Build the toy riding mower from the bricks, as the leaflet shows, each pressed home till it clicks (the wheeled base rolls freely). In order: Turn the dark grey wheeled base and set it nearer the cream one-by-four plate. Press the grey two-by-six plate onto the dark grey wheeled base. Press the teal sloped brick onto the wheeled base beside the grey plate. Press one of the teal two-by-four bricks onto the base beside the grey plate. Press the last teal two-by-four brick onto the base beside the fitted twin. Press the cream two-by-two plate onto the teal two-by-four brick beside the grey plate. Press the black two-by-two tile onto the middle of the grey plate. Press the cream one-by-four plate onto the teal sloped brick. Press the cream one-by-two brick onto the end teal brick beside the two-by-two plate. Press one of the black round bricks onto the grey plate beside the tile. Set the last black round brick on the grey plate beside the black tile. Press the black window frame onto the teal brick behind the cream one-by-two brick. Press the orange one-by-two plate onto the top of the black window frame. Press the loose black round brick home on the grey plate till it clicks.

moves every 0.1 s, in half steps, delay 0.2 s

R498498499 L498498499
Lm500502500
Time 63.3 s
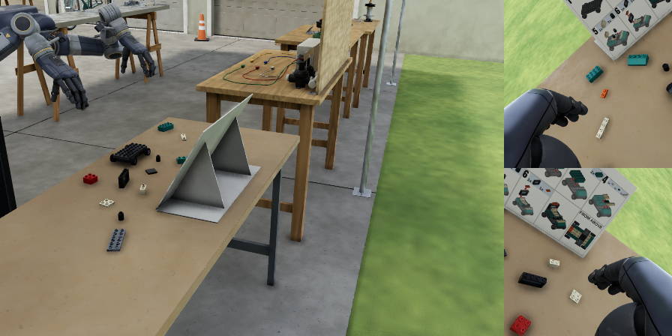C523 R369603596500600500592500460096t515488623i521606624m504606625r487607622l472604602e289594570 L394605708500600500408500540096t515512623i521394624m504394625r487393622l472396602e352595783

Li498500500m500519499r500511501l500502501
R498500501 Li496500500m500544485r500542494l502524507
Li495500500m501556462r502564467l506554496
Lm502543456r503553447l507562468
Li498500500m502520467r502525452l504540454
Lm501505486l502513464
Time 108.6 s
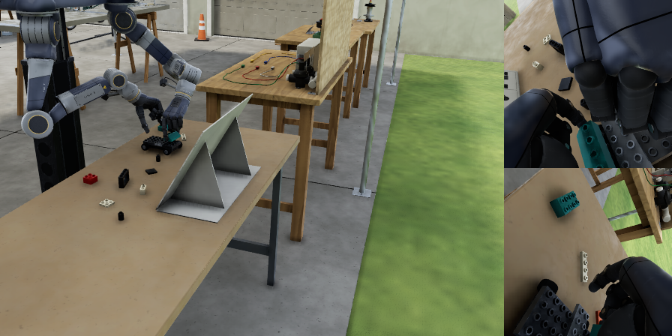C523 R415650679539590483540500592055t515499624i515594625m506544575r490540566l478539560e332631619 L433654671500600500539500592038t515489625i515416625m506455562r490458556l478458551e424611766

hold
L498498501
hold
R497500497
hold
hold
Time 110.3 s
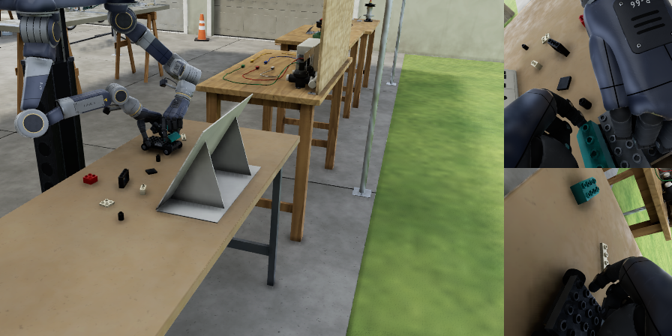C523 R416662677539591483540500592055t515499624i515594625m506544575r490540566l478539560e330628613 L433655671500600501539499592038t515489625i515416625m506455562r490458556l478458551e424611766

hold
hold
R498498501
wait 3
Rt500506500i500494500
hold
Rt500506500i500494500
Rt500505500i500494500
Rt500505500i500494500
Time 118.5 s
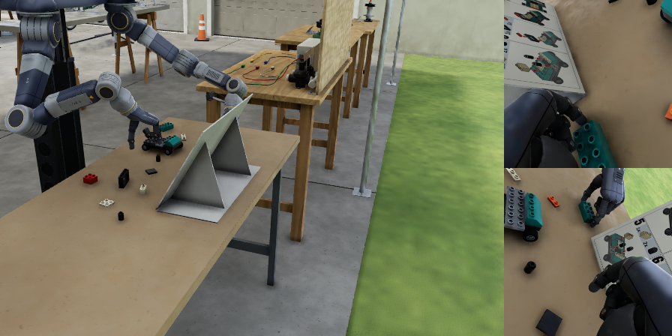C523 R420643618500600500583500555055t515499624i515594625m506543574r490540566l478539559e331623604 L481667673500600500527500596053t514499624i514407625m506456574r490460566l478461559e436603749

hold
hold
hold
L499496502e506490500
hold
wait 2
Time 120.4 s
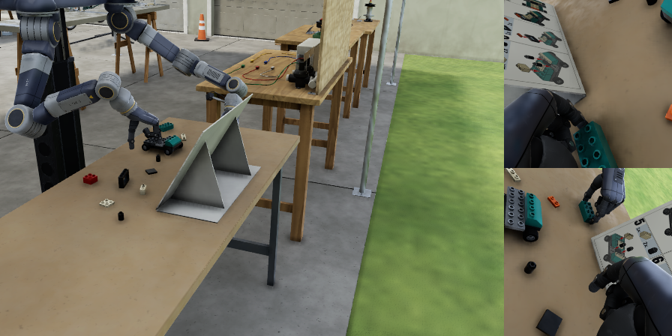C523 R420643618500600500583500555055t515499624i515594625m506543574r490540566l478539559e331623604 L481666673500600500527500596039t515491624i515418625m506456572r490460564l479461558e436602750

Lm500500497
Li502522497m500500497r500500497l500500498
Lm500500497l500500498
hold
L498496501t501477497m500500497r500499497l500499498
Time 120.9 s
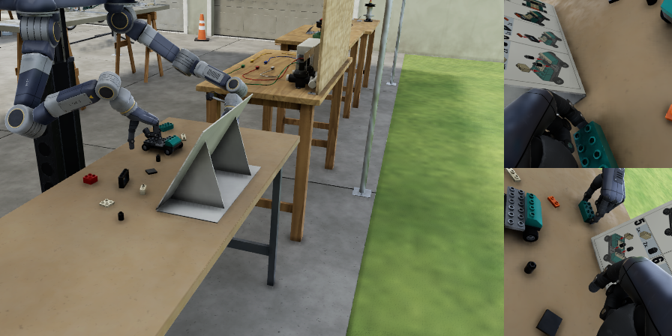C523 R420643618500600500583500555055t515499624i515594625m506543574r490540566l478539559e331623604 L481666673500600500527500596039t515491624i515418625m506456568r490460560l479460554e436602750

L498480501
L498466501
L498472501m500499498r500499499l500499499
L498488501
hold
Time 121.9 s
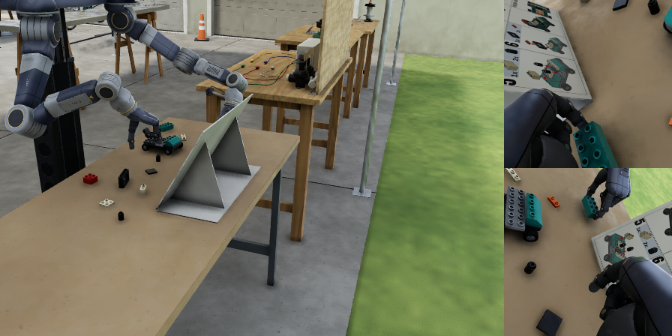C523 R420643618500600500583500555055t515499624i515594625m506543574r490540566l478539559e330623604 L481661674500600500527500596039t515491624i515418625m506455562r490457556l478458551e437601751

B473534500
B476531500
B485520500
hold
hold
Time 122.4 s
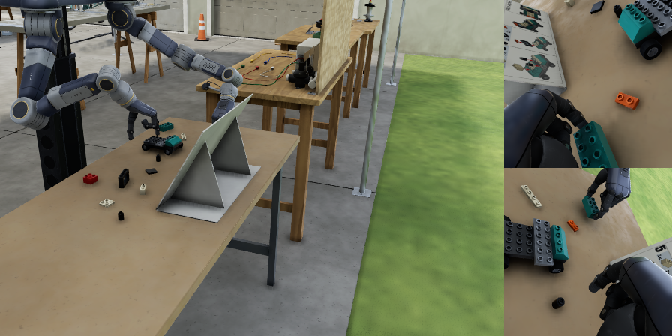C523 R415642639500600499583500555055t515499624i515594625m506543574r490540566l478539559e326623622 L475661694500600499527501596039t515491624i515418625m506455562r489457556l478458551e432601769

hold
hold
hold
hold
hold
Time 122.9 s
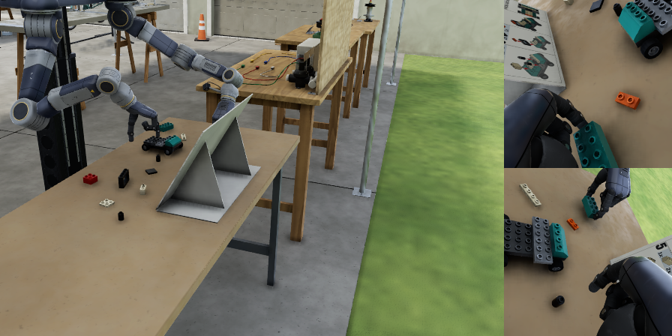C523 R415643636500600500583500555055t515499624i515594625m506543574r490540566l478539559e326623623 L476661692500600500527500596039t515491624i515418625m506455562r489457556l478458551e432601770

L501500498
hold
hold
L484474497
L466450494500502500500
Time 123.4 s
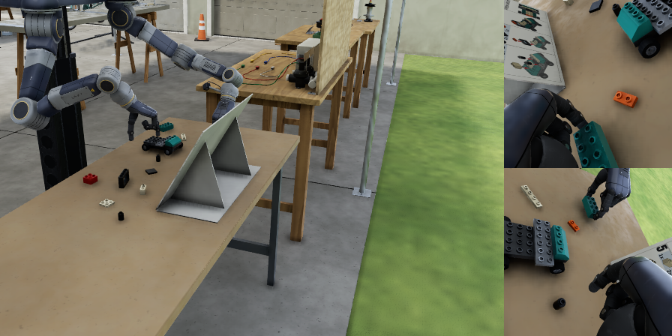C523 R415643637500600500583500555055t515499624i515594625m506543574r490540566l478539559e325623624 L476661693500600500527500596039t515491624i515418625m506455562r489457556l478458551e432601771

L436444483500504500500
L408452474500506500500
L386464468500508500500e488510519
L381474466500508500500e490510512
L379480466499508502500e489514501
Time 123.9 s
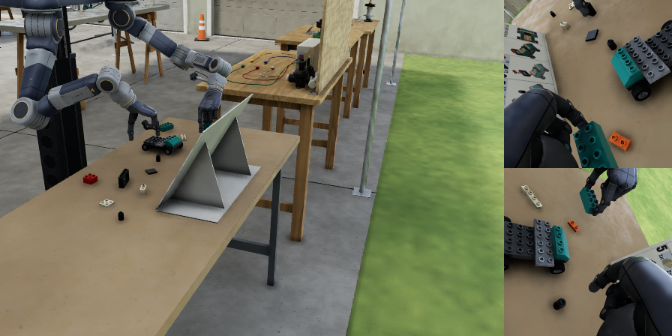C523 R415643637500600500583500555055t515499624i515594625m506543574r490540566l478539559e325623624 L460650688501600500530500595039t515491624i515418625m506455562r489457556l478458551e430602776

L379482464499508502500e490516491
L381488464499508502500e492514485
L388498468499506502500e493516481
L419518478500504500500
L455534489
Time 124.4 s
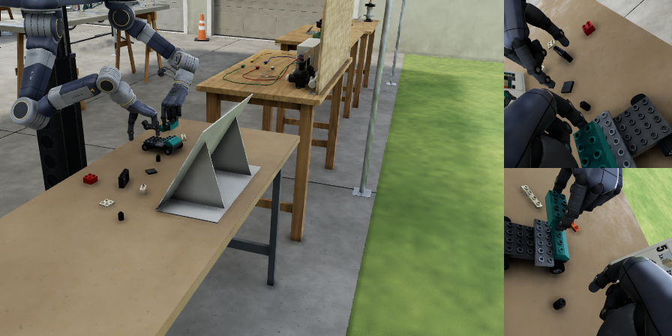C523 R415643637500600500583500555055t515499624i515594625m506543574r490540566l478539559e325623624 L428646678500600500537500593039t515490624i515418625m506455562r489457556l478458551e427606777

L482526497500502500500t500477497
hold
hold
hold
L498498501
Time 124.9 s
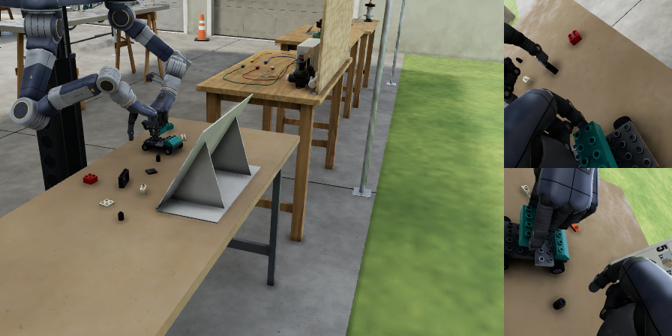C523 R415643637500600500583500555055t515499624i515594625m506543574r490540566l478539559e326623623 L419651675500600500539500592039t514490624i515418625m506455562r489457556l478458551e425609774

L498502501
L499518502499498502500
L501534504499496502500
L499530504
L498516501
L499510502
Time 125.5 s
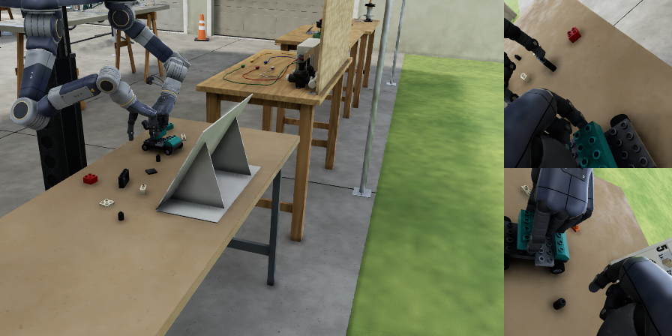C523 R415643637500600500583500555055t515499624i515594625m506543574r490540566l478539559e326623624 L419655676499600500537501593039t514490624i515418625m506455562r489457556l478458551e423611775

L499510502
hold
hold
hold
L499502502
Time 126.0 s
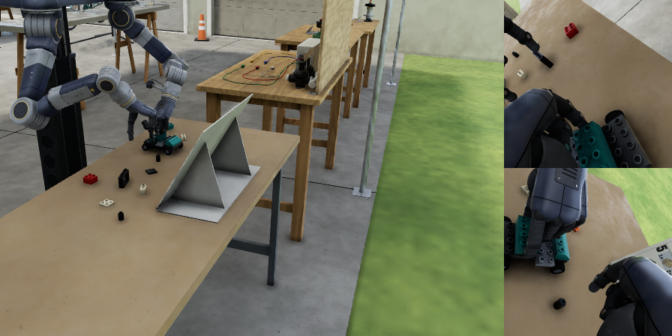C523 R415643637500600500583500555055t515499624i515594625m506543574r490540566l478539559e326623624 L419657676499600499537501593039t514490624i515418625m506455562r489457556l478458551e422612775

L498498501
L498494501
L498492501
Lt502477497
hold
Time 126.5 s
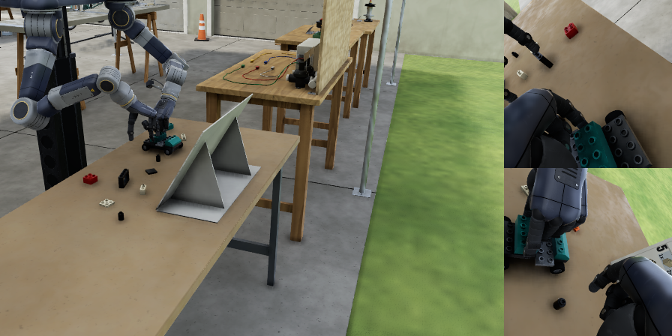C523 R415643637500600500583500555055t515499624i515594625m506543574r490540566l478539559e326623624 L419657676499600500537501593039t514490624i515418625m506455562r489457556l478458551e422612775

hold
hold
hold
L499500502
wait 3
L499502502
L499504502
L499506502
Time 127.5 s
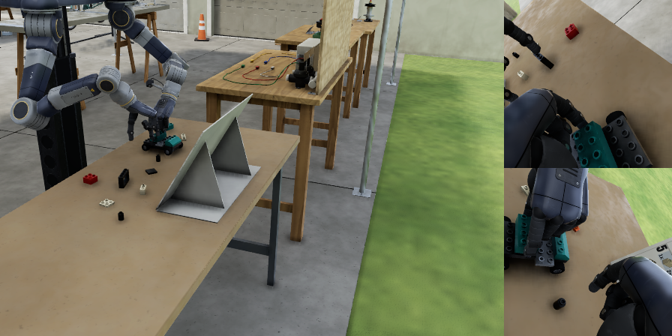C523 R415643637500600500583500555055t515499624i515594625m506543574r490540566l478539559e326623624 L419657676499600500537501593039t514490624i515418625m506455562r489457556l478458551e422612775

L499508502t503477497
hold
hold
hold
L499506502
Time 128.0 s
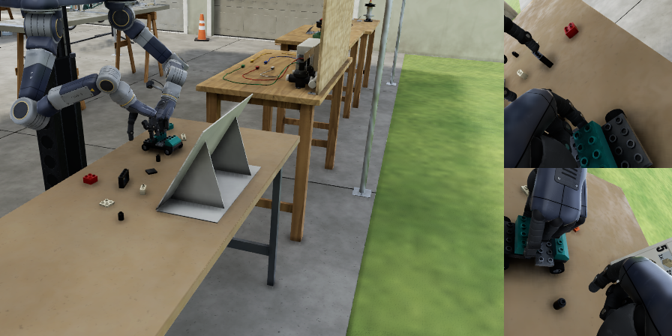C523 R415643637500600500583500555055t515499624i515594625m506543574r490540566l478539559e326623624 L419658676499600499537501593039t515490624i515418625m506455562r489457556l478458551e421613775

L499508502t504466493i504534492m500500501
L497512503t504457489i505542487
L497514503
L499518502t505456488i506543486
L499524502
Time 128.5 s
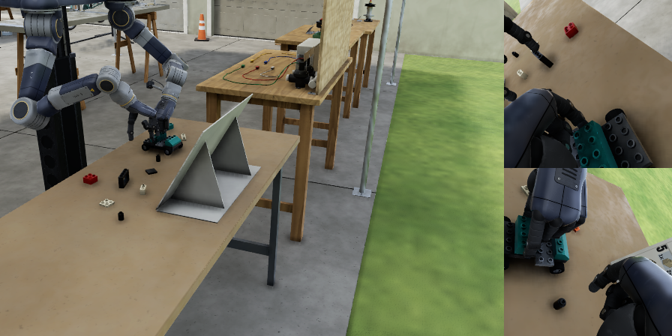C523 R415643637500600500583500555055t515499624i515594625m506543574r490540566l478539559e326623624 L419658676499600499537501593038t515490624i515418625m506455563r489457556l478458551e421613775

L498526501
L497528503t505455488
hold
hold
hold
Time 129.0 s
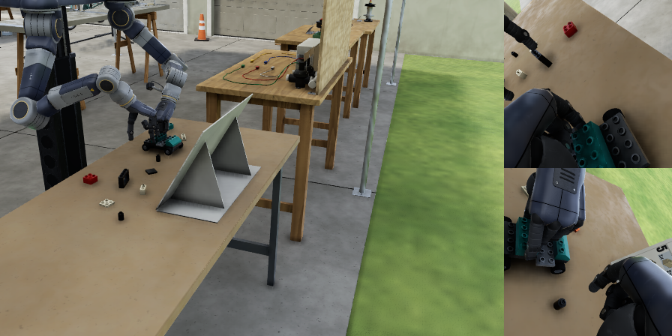C523 R415643637500600500583500555055t515499624i515594625m506543574r490540566l478539559e326623624 L419659676500600499537502593039t514491624i513419624m506455563r489457556l478458551e421613775

L499512504499500502500t502476497i503522497e499500504
L499502504t500499500i500500501
L499500502t500502500i500499500
R501498504 L498494501t500503500i500498500
R511496518502494501500 L495472503t500503500i500498500
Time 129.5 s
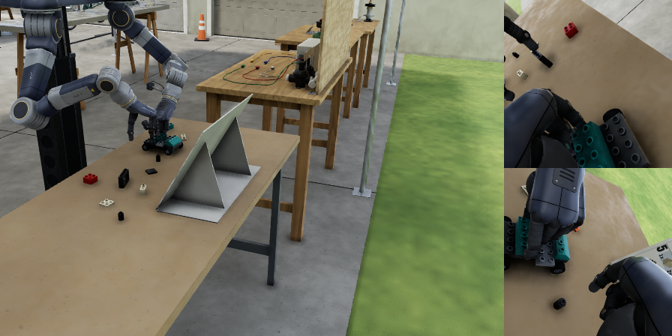C523 R415643637500600500583500555055t515499624i515594625m506543574r490540566l478539559e326623623 L419659676499600498537502593040t514491624i513418625m506455563r489457556l478458551e421613776

R527496535505486504500 L497450510t501507500i501493500m500501503r500501502l500501501
R545496553508474507500 L504446543501504498500t501508500i501490500m500501506r501504503l501502505
R560496566511462512500 L507456581501508498500t501505500i501492500r500501505l500501503
R569496575514452515500 L507474609500512500500i501497500m500500506r500501503l501501506e470490587
R570496580516448517500 L508490619500514500500t501499500m500500505r500499505l501501504e458488592
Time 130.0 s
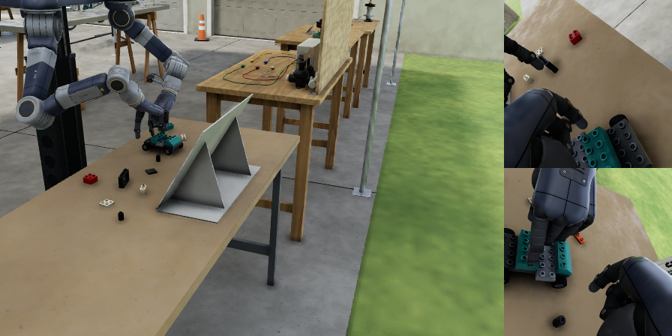C523 R421642644497600504577500564055t515499624i515594625m506543574r490540566l478539559e334620619 L420651679499600499538502592051t514499624i514410625m506456566r490458557l478459552e422611779

R568502579512452516500 L509496624502514501500m500500505r500501505e450488589
R560514570509460513500 L507498623502514501500r500501505l500500502e446486582
R538528547506476508500 L506506619502514501500r500500502l500500501e442484574
R515536521503488503500 L506514611502514501500r500500501
R501526504 L502530576
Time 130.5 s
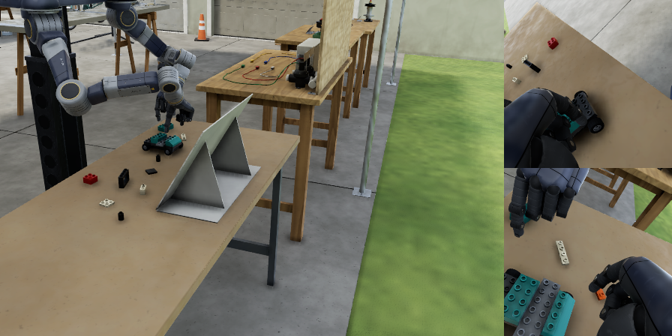C523 R439643665478597509542501591055t515499624i515594625m506543574r490540566l478539559e368605619 L422647710500600498549501587053t515500624i515407625m506456574r490460565l479461559e409608803

R498510499 L499542537502504501500
L498530512
L499512502
hold
hold
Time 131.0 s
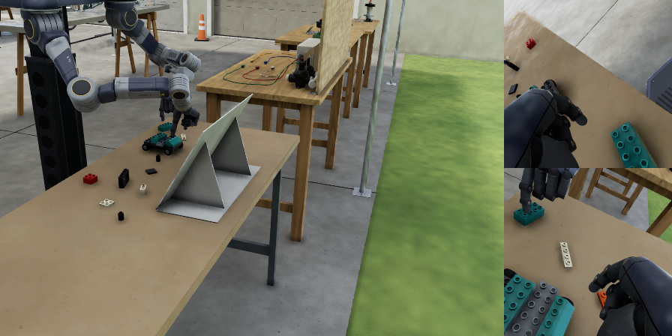C523 R441648668476597509537500593055t515499624i515594625m506543574r490540566l478539559e372605622 L423654728500600499554501584053t515500624i515407625m506456574r490460566l478461559e398607812

hold
hold
hold
R496498499
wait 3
R486504506 L488506507
R472512510 L475516515
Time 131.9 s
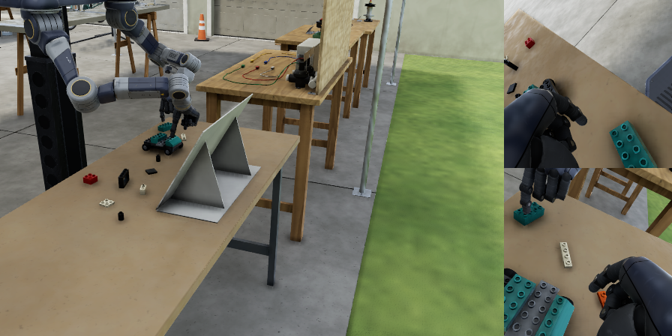C523 R441648667476597509537500593055t515499624i515594625m506543574r490540566l478539559e372605622 L423654728499600499554501584053t515500624i515407625m506456574r490460566l478461559e398607811

R465526512502502501500 L469532520501500498500
R469538512 L471544519
R481542507 L483546509
R493536502 L493540502
R498520499 L498524499
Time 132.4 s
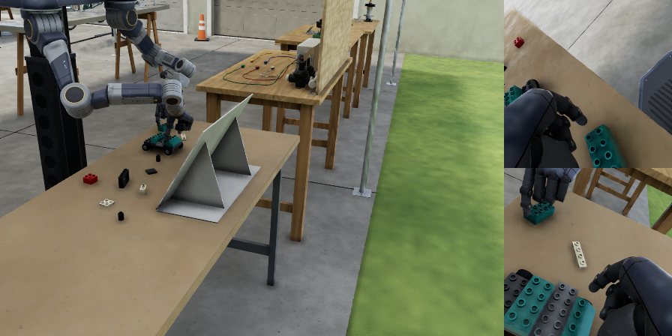C523 R434655670476596510538500592055t515499624i515594625m506543574r490540566l478539559e366610622 L417662731500600499554500584053t515500624i515407625m506456574r490460566l478461559e391609814

R498506499
hold
hold
hold
Rt500504500i500495500 Lt500495500i501506500
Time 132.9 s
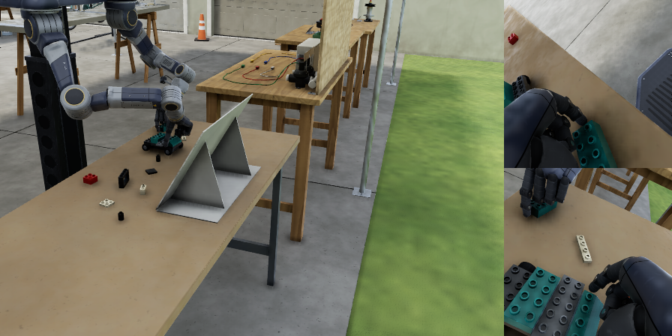C523 R434659670476596510538500592055t515499624i515594625m506543574r490540566l478539559e365612623 L417667731500600500554500584053t515500624i515407625m506456574r490460566l478461559e389610813

Rt500505500i500494500 Li501507500
Ri500494500 Lt500495500i500507500
Rt500504500i500494500 Lt500495500i500507500
Rt500504500i500494500 Lt500495500i500507500
Rt500504500i500494500 Lt500495500
Rt500504500i500494500 Li500504500
